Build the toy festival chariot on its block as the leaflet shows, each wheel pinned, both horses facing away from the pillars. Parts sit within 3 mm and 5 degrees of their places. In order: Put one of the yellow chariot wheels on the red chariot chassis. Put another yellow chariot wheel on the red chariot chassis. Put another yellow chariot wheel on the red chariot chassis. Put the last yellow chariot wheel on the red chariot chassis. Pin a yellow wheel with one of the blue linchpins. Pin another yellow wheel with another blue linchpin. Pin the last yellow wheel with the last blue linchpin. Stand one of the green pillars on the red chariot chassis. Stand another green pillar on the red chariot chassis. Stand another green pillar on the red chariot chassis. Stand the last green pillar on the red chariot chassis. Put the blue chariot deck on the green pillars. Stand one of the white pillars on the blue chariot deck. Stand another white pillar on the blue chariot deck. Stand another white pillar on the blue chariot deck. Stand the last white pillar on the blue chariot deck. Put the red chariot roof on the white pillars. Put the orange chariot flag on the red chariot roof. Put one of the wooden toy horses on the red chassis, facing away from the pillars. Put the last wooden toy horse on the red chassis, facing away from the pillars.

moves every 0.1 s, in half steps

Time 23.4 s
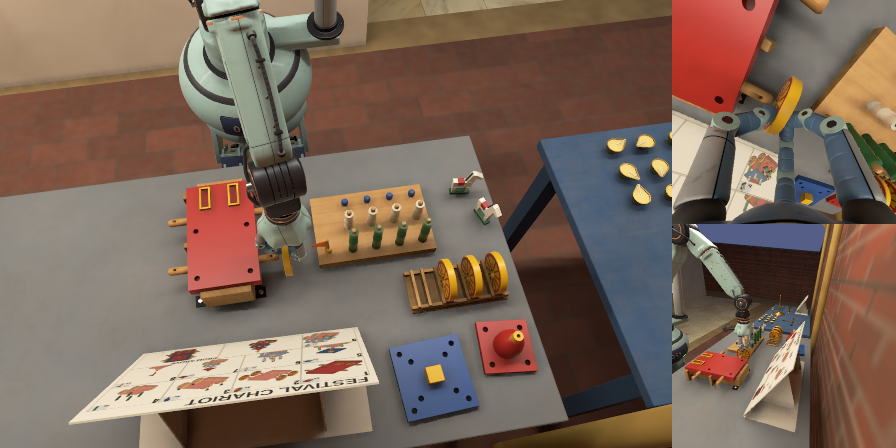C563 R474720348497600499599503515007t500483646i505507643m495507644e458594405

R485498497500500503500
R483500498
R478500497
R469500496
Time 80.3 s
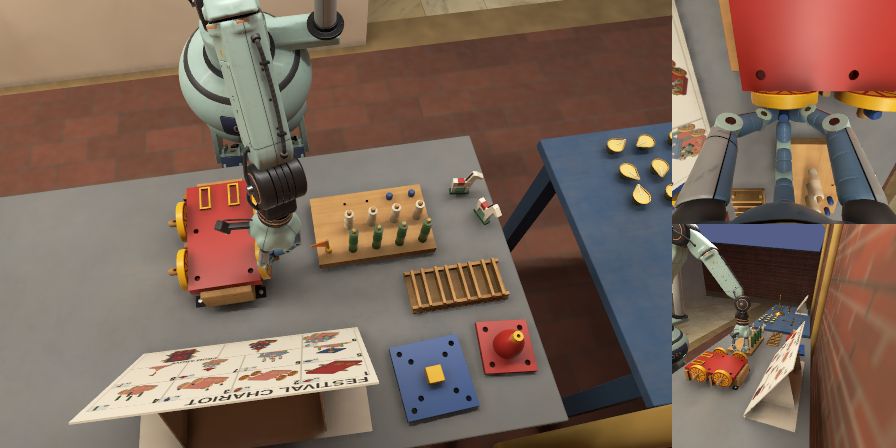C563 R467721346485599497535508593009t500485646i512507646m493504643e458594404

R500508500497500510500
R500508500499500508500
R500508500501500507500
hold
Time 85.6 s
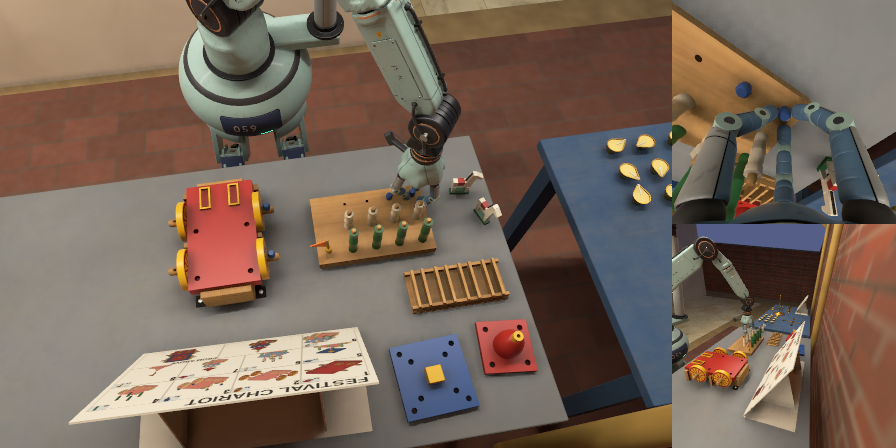C563 R542734387500600500597500524018t500484647i516509647m485508647e494603415

Rt500504500i495497500m504498500
Rt500503498i497498498m503498498
Rt500506497i493496496m506496496
Rt500509495i490494494m509495494
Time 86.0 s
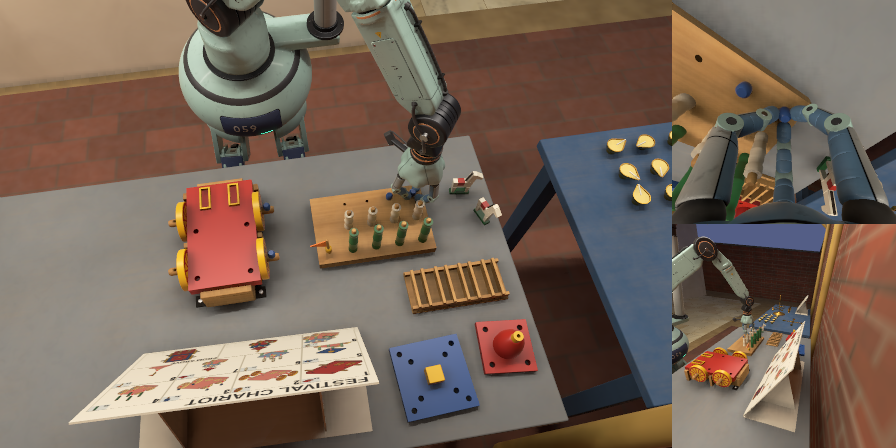C563 R542734387500600500597500524011t500486646i513509646m491505644e494603415

Rt500506497i494495496m505497497
Ri495495497m502499499
hold
Ri494494497
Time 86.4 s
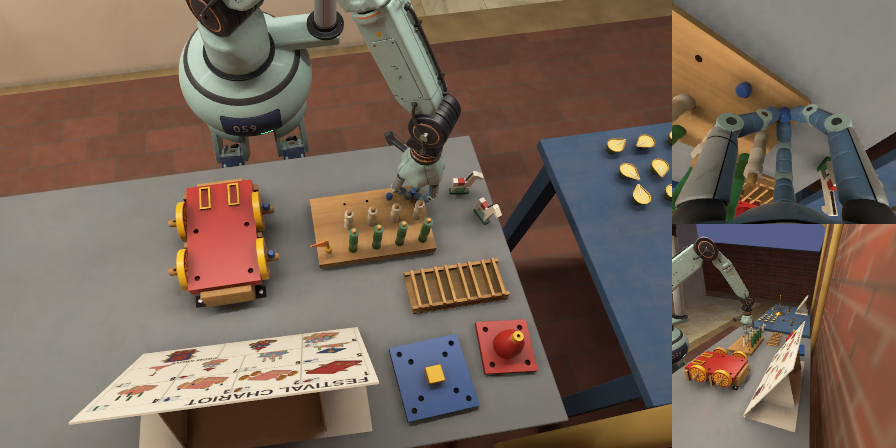C563 R542734387500600500597500524010t500486646i513509646m492504644e494603415

R500496500m502499499
R500480500i494494496
R500458500i494493496m503499499
R497430500
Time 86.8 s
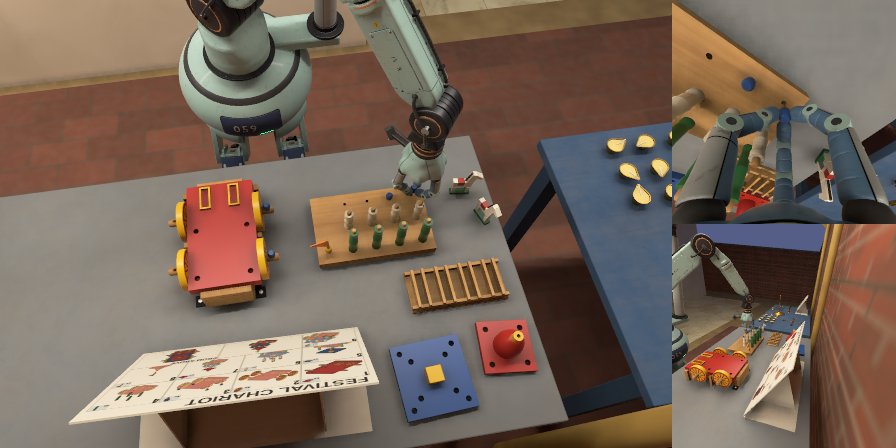C563 R542727387500600500597500524009t500486646i513509646m492504644e492601417

R492410499500504500500t500506497
R469414496500516500500t500507497i493493496m503498498
R443428491500528500500i492492495m504497497
R413446486501542502500
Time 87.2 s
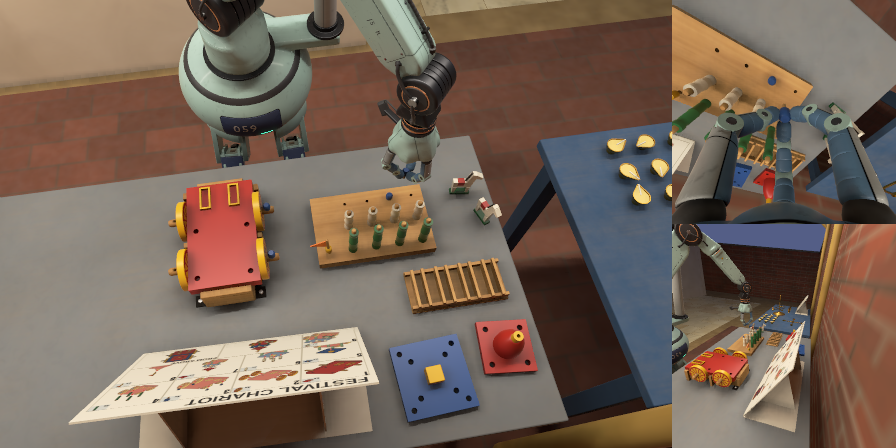C563 R533709385501600499600499509009t500486646i513508646m493504643e480590423

R391462483501552502500m504498498
R383472482500556500500
R384474481500558500500
R384474481501558502500
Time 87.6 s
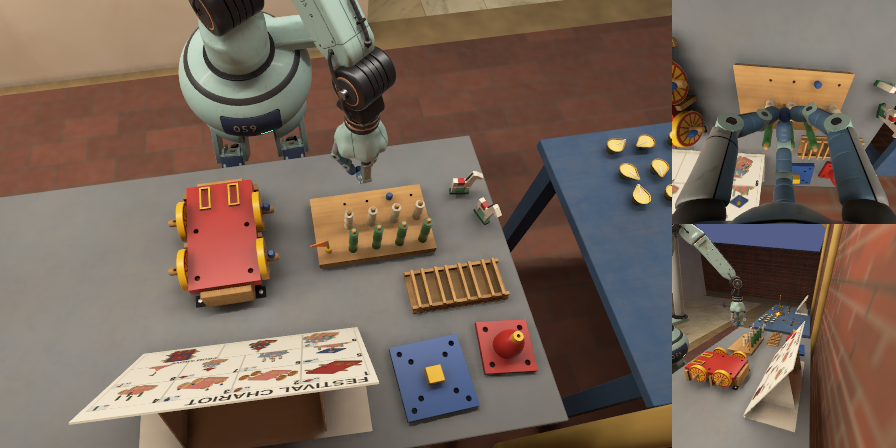C563 R507703381501600500594499466009t500486646i513508646m493504643e464582428

R385474482501556502500
R383474482500558503500
R383472482501558504500i493491495
R383472482502558503500
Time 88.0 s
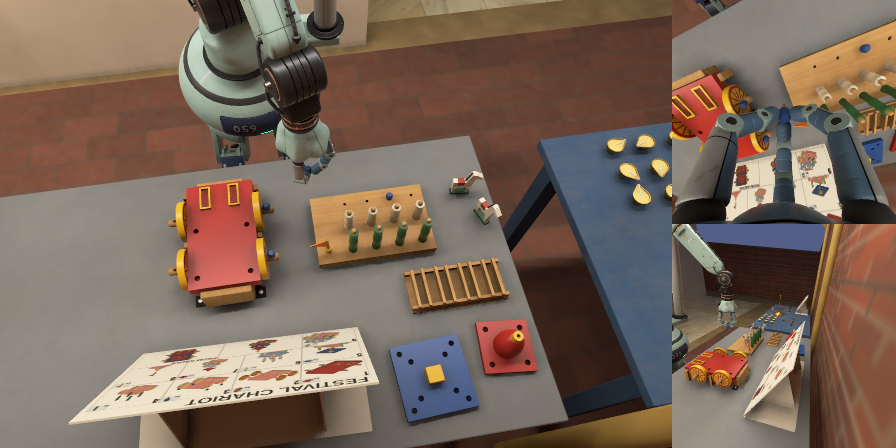C563 R482696377501600500571499430009t500486646i514508646m493504643e452577435

R384474481501556502500
R381474480500558503500
R384472481500558503500
R383472479500558503500
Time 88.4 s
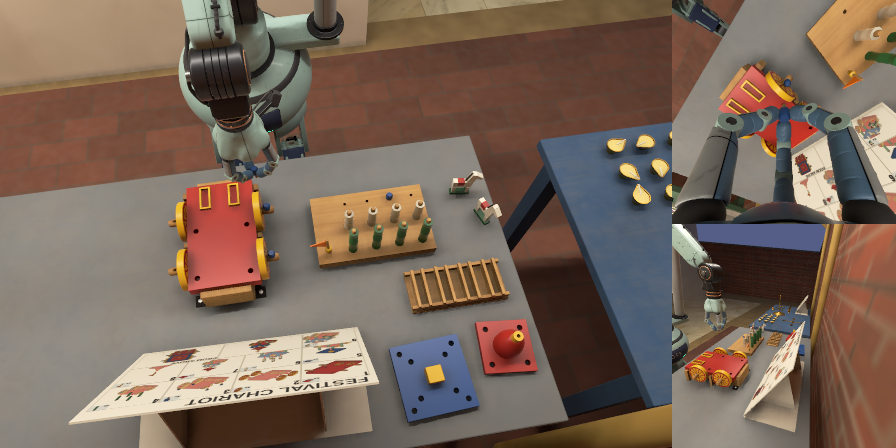C563 R459691374501600500540499408009t500486646i514507646m493504643e446575442

R382474478500558503500
R386474480500556503500
R383472479501558504500
R386474480502556503500
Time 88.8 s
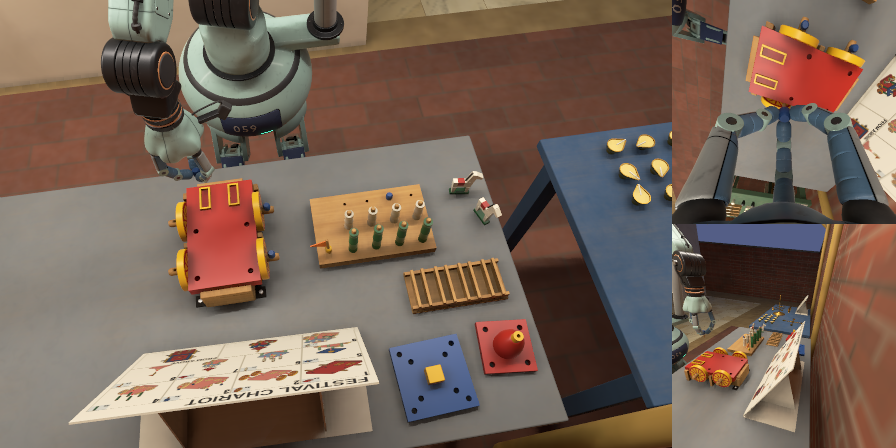C563 R430684369501600500492500400009t500486646i514507646m493504643e444575442

R391484480501552502500
R413512486500542503500
R440542488500530503500t500508496m503498498
R468578492500516503500
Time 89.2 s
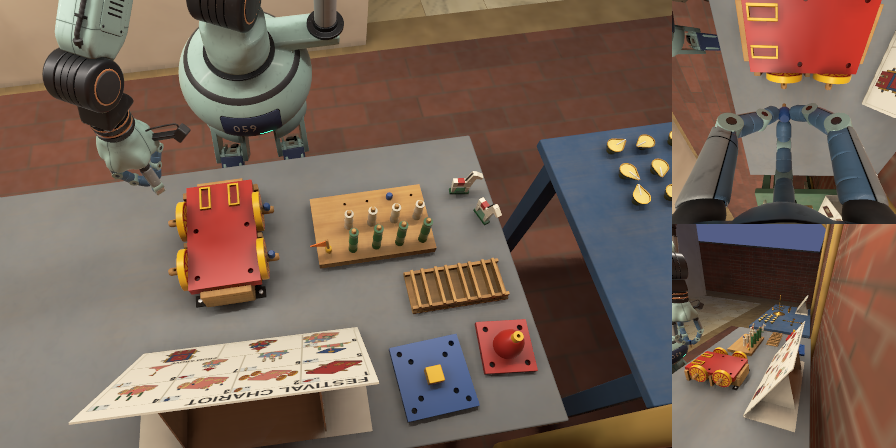C563 R414689366501600500465500406009t500486646i514507646m493504643e440577435

R489602496
R499606498
R500596500
R501572502
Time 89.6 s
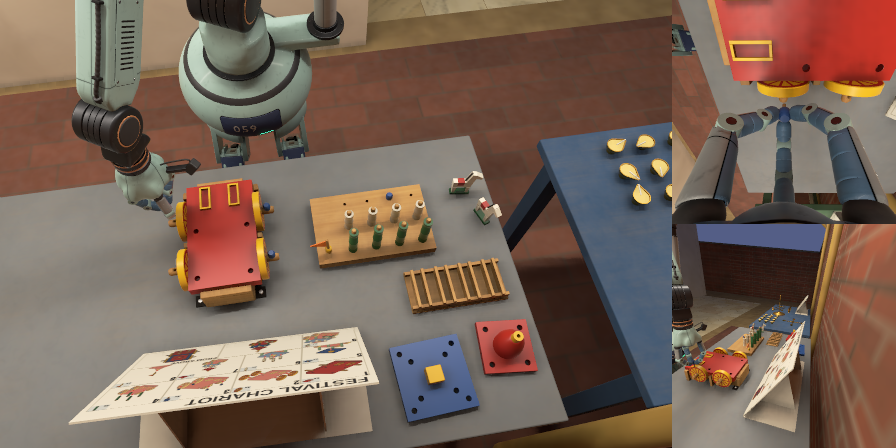C563 R413711366500600500464500407009t500486646i514507646m493504643e435583421

R501544502
R500522500
Ri492491495m502499499
R500500500
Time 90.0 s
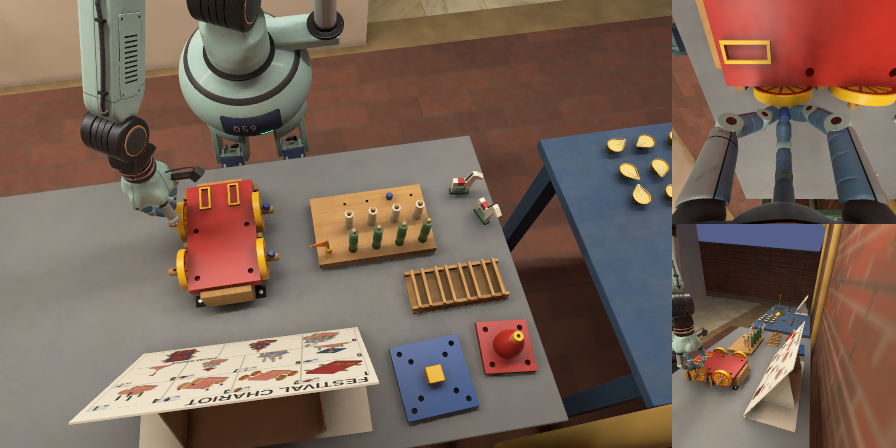C563 R413715366500600500464500407009t500486646i514507646m493504643e434585417

hold
R500500500
R496504501
R494506502
R494508502
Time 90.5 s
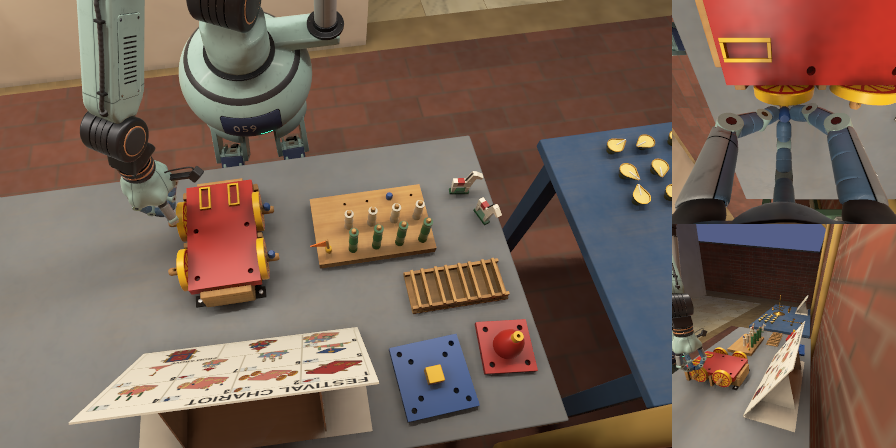C563 R412716366500600500464500407009t500486646i514507646m493504643e434585417

R497510500
R500512500
R500512500
R500512500
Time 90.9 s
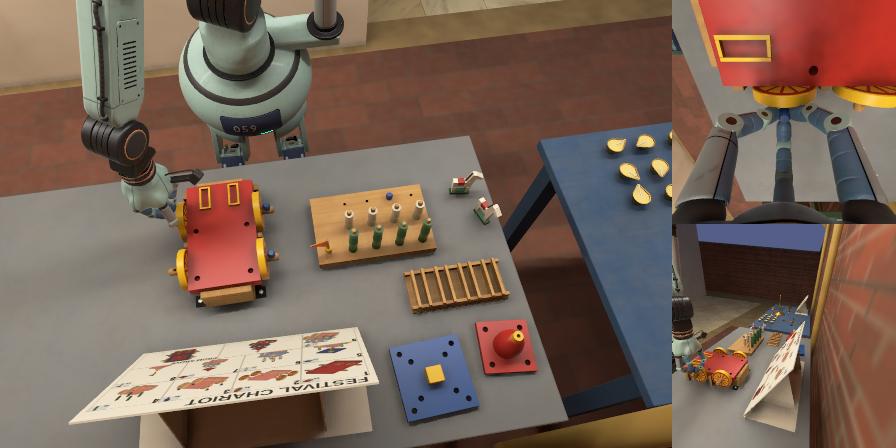C563 R412718366500600500464500407009t500486646i514507646m493504643e433586415

R500512500
R500510500499500496500
R500506500501500492500
R498504501501500489500
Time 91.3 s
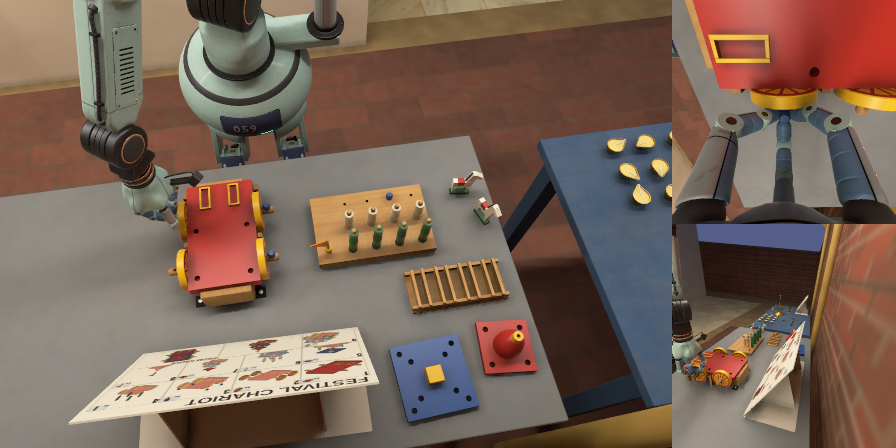C563 R412720366503600500464501407009t500486646i514508646m493504643e432587413

R500504500501500489500
R500504500501500489500
R499504498501500489500
R499506498501500489500
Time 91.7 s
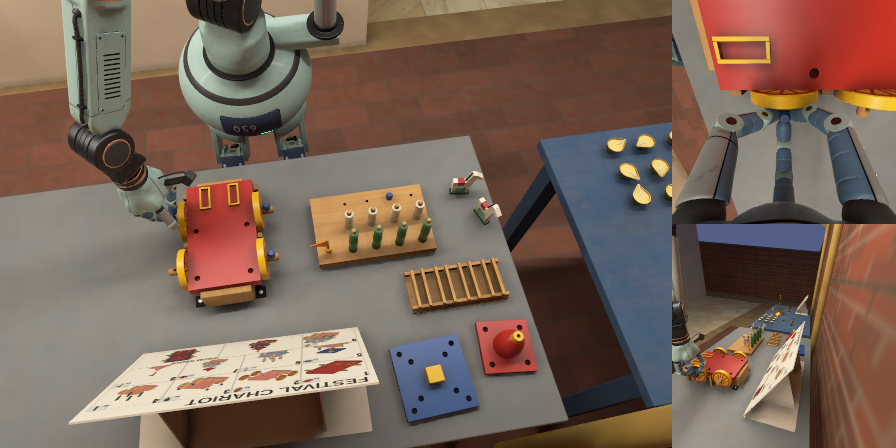C563 R412721366512599501464505407009t500486646i513508646m493504643e429589412

R499506498501500489500
R500506500503500490500t501507497m501498499
R500508500501500492500
R500508500501500494500
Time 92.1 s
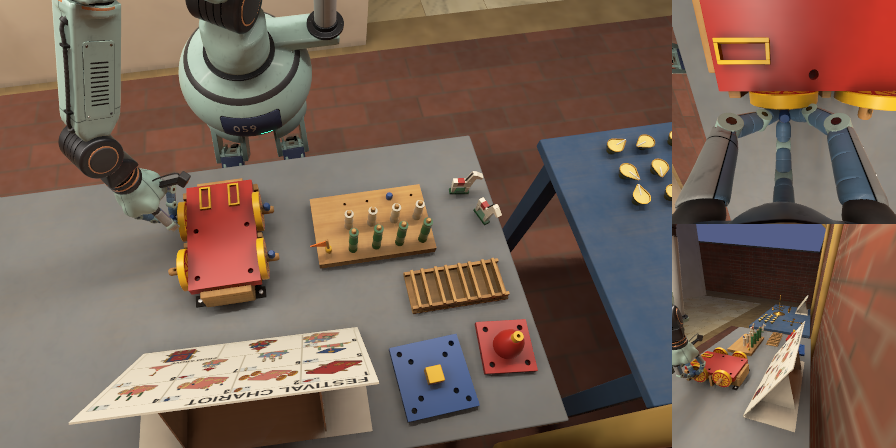C563 R412722366519598502465509407009t500486646i513508646m492503643e426591410

Rt501508496i493490495m502499499
hold
hold
R500500500t501505498i495493497m501499500
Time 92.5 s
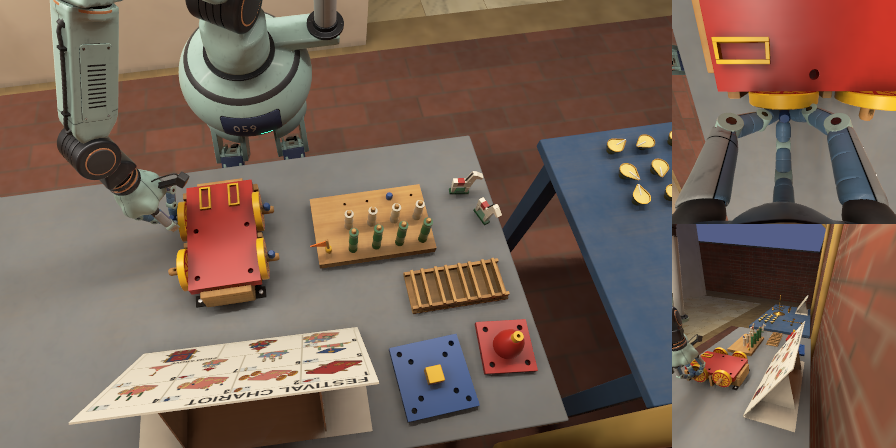C563 R412723366520598503465510407009t500486646i513508646m492504643e426591409

Rt500501499i499498499m501500500
R497500500t500499500i501501500m499501500
R496500498t500497500i503502500m497502500
R496500498t500496500i503502500m496502500
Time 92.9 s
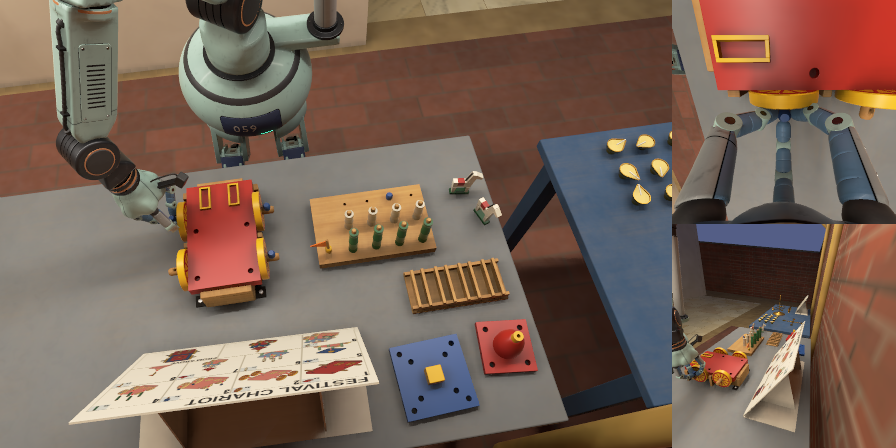C563 R411723366520598503465510407012t500484646i515509646m492504644e425591409

R497500500i503501500
Rt500497500i501500500m496502501
Rm495503502
Ri501500500m495504502
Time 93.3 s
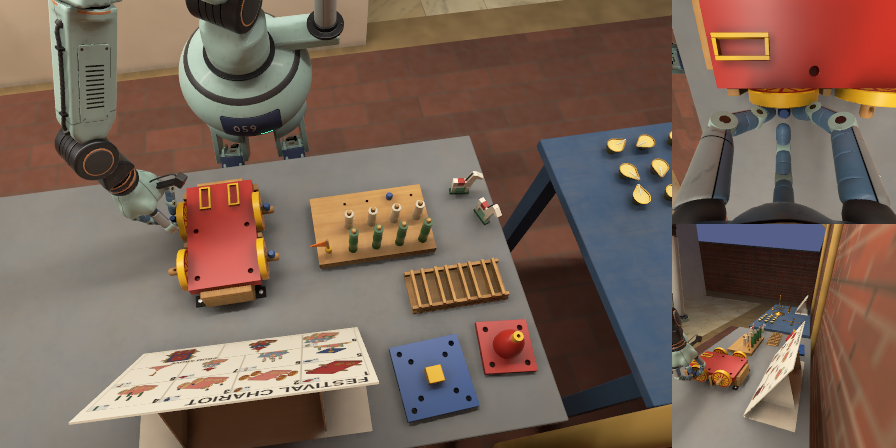C563 R411723366520598503465510407020t500480646i517510646m487507644e425591409

Rm496503502
R500498500t500499500i501501500m497503501
R498482501
R498460501m498501500
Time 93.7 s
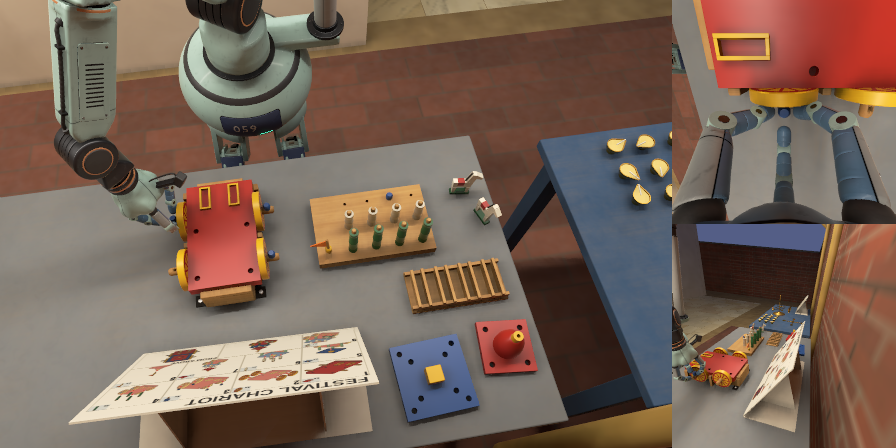C563 R411721366520598503465510407025t500479646i518510646m483510646e426590410

R500432500
R503412500
R515410503
R534426504500498500500
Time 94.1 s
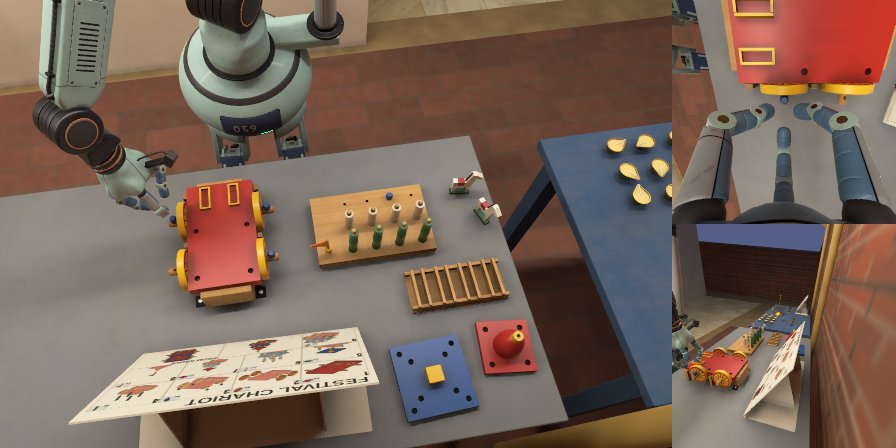C563 R412704366519598502465509407026t500479646i518511646m482510646e431583421

R565458508500496503500
R591488516501496504500
R609506520501496504500
R614514520498494504500
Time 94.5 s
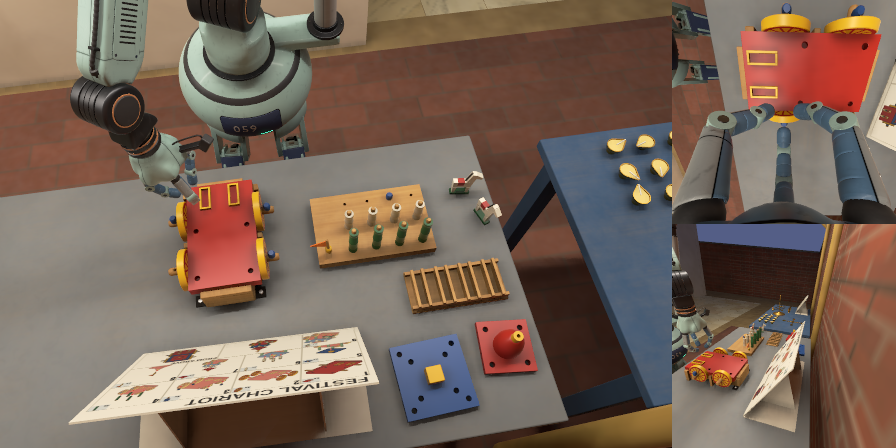C563 R430699369516599503467508406026t500479646i518511646m482510646e440579429

R617516521498494504500
R616514519498496504500
R616514519498496504500
R619516520498494504500
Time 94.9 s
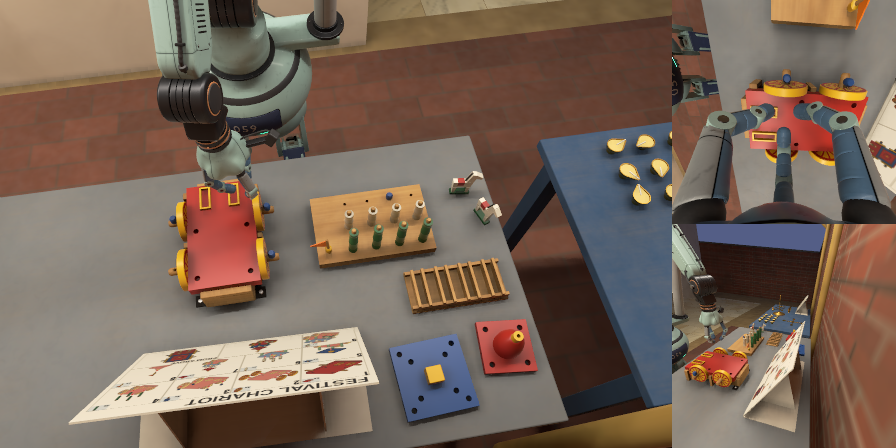C563 R456702373511599501470505405026t500479646i518511646m482510646e446577433

R619516520498494504500
R619516520500494503500
R617516518500496503500
R617516518500496503500
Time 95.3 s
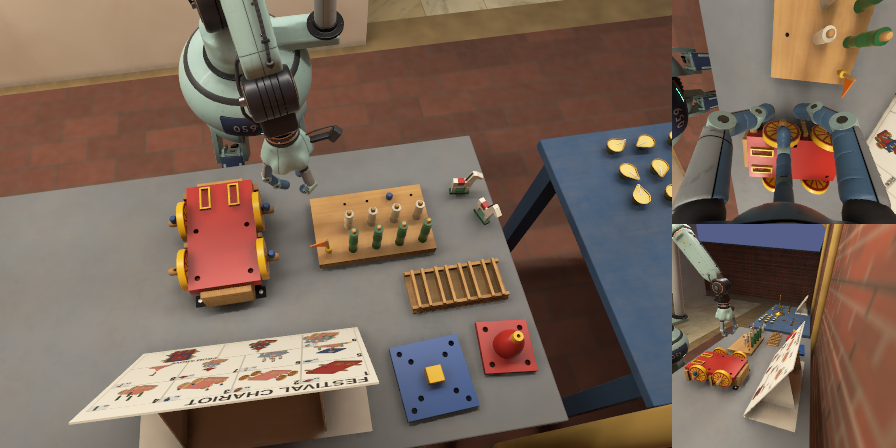C563 R482706378507600501474503403026t500479646i518511646m482510646e453579431

R616516519498494504500
R619516520499494506500
R620516518501496504500
R617516518500496503500
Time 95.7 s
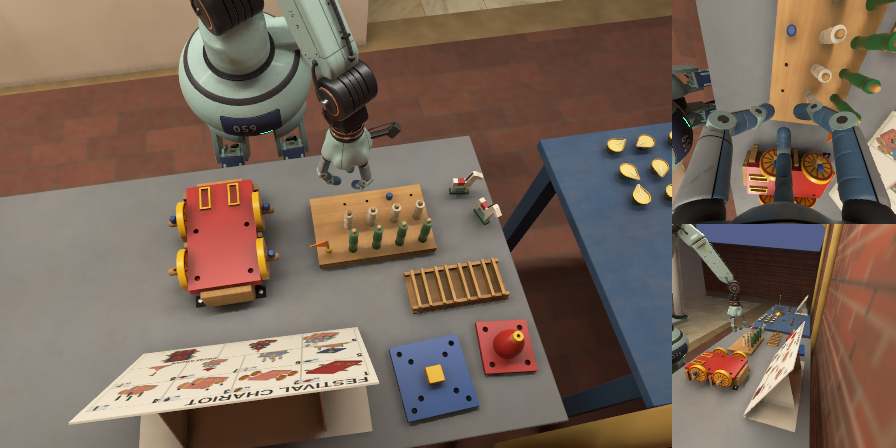C563 R508709382502600501478501403026t500479646i518511646m482510646e465583426

R603516516500496503500
R587518514500496503500
R556524507
R525528503
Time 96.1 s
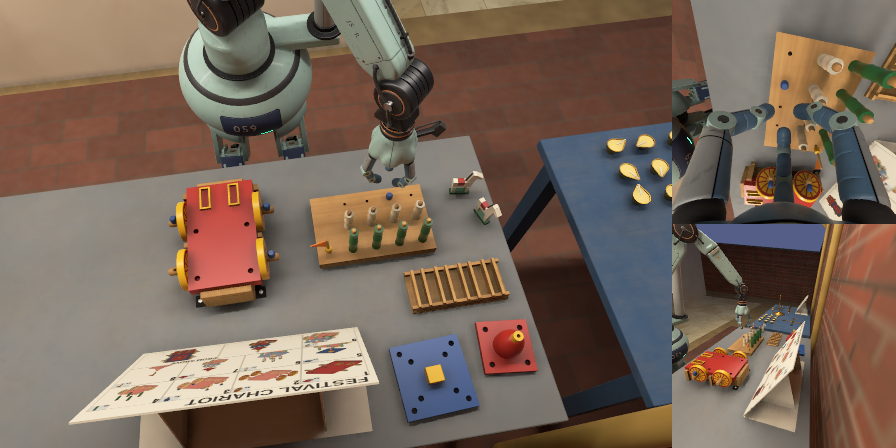C563 R526713385499600500480500402026t500479646i518511646m482510646e477589422

R507518502
hold
R500502500
hold
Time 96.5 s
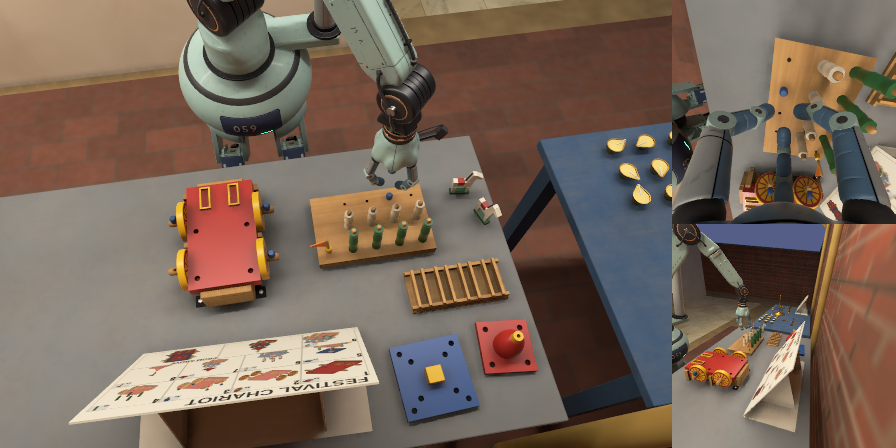C563 R527715385500600500480500402026t500479646i518511646m482510646e478590421

hold
hold
R500514500
R497530500
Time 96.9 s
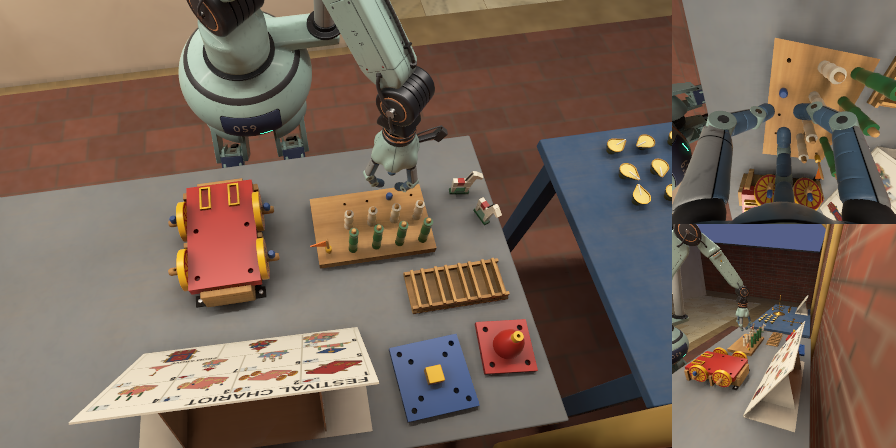C563 R527718385500600500480500402026t500479646i518511646m482510646e479590421

R497548500
R499556498
R500552500
R500546500
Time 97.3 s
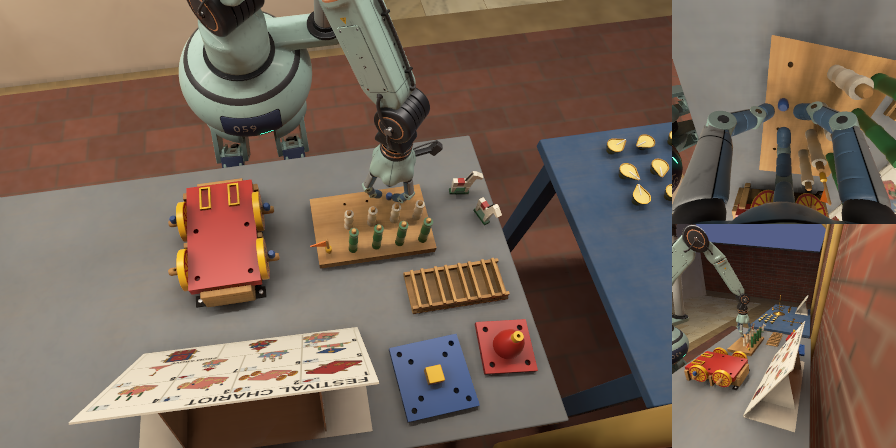C563 R527729385500600500480500402026t500479646i518511646m482510646e483596416

R500534500
R500522500
R500512500
hold
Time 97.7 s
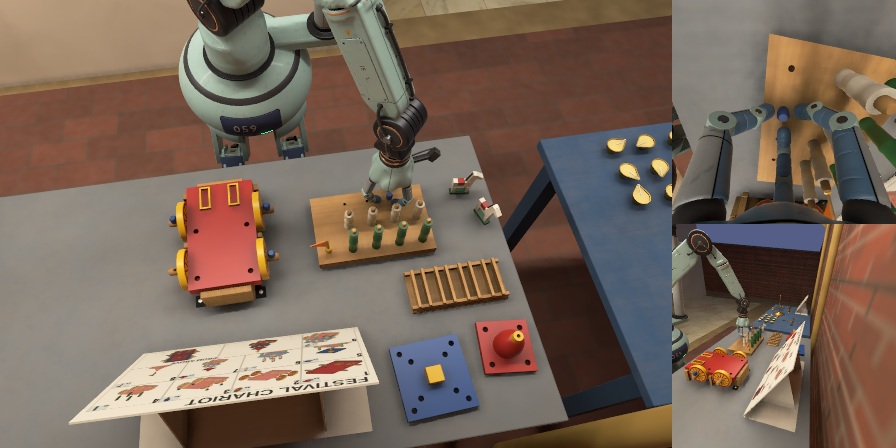C563 R527733385500600500480500402026t500479646i518511646m482510646e486599414

hold
Rt500504500i497498500m503498500
hold
Rt500504500i497498500m503498500
Rt500504500i496498500m504498500
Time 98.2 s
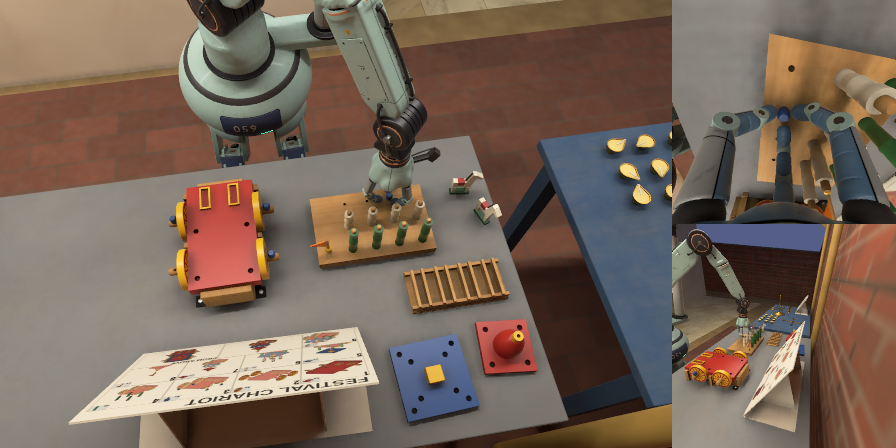C563 R527733385500600500480500402020t500483646i516509646m484509646e486599414

Rt500504500i496498500
Ri496498500m504498500
Rt500502499i498498499m502499499
Rt500505497i494496496m505497497
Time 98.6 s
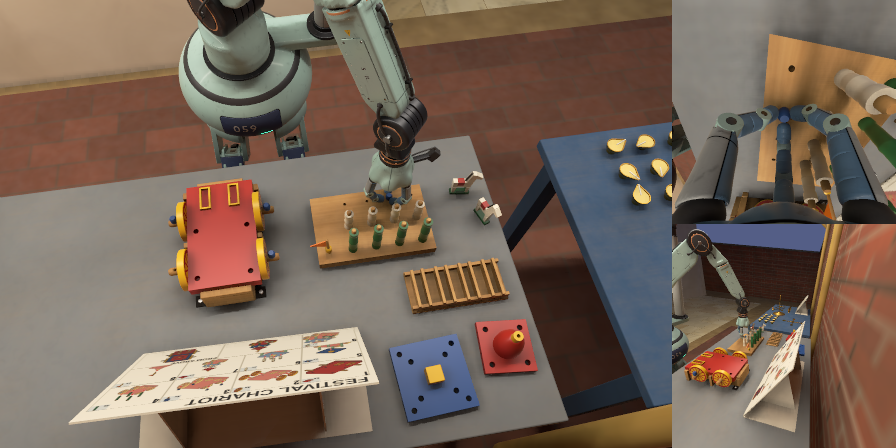C563 R527733385500600500480500402014t500485647i514509647m488507646e486599414

Rt500508496i490493494m508496495
Rt500508496m507496496
Rt500508496
Ri492492495
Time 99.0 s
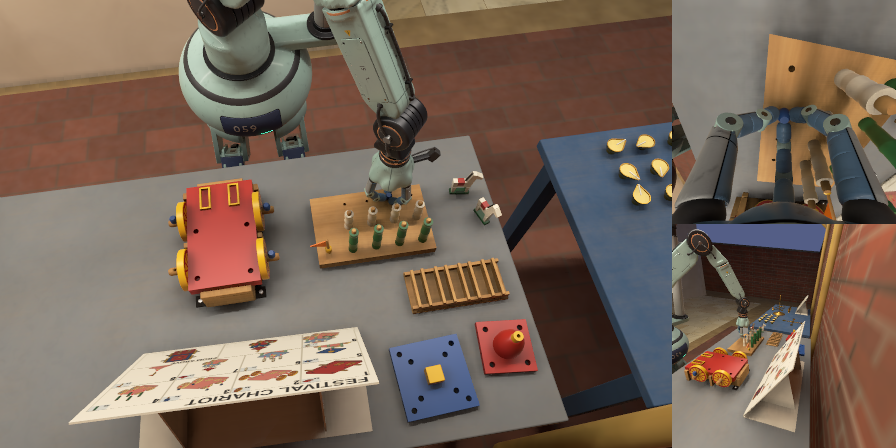C563 R527734385500600500480500402010t500486646i512508646m491505644e486599414

Rt500507497i493493496m503499499
Rt500505498i495494497m501499500
hold
R500496500
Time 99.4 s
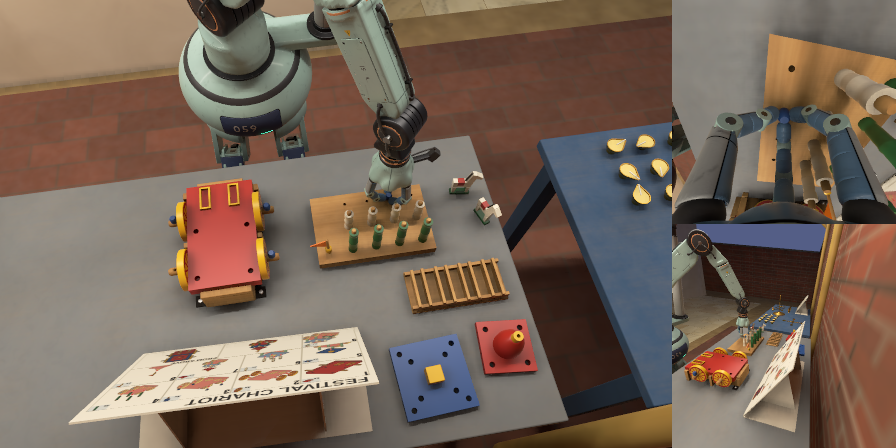C563 R527733385500600500480500402010t500485646i512508646m491505644e486599414

R500480500i495493497m502499499
R500458500
R499428498
R492410496
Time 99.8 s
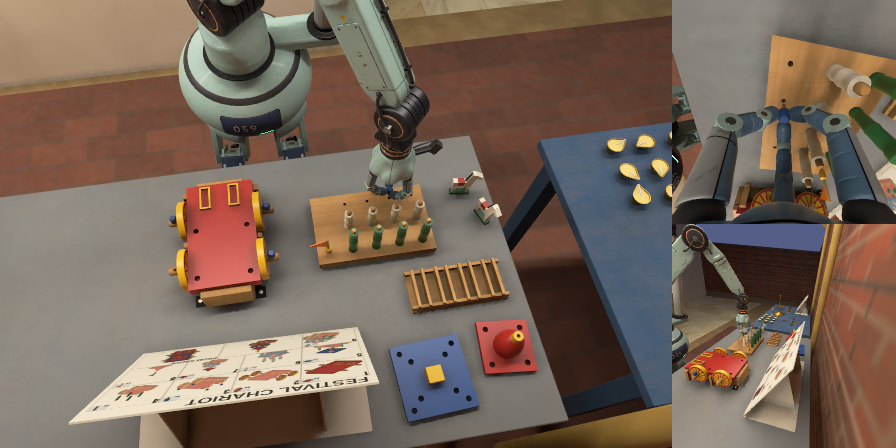C563 R527727385500600500480500402010t500485646i512508646m491505644e482594418

R467410487t500507497i494493496m503498498
R442426477500502500500t500508497i493492495m504498498
R415444465501504502500t500508496i492491494m505497497
R396462457501504502500t500508496
